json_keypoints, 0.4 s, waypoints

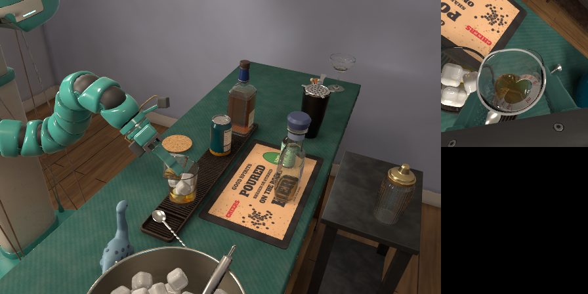R 822 -168 165, 73 6 -68, 55 -64 53, 56. Camera 1197 -767 722, -33 75 -58, 90 43 4
{"arm": {"points": [734.7, -175.7, 247.0, 801.0, -143.5, 144.9, 843.2, -192.8, 185.3]}}

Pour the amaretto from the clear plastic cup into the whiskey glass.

{"arm": {"points": [734.3, -175.8, 246.8, 801.7, -145.0, 145.8, 841.4, -191.3, 183.8]}}
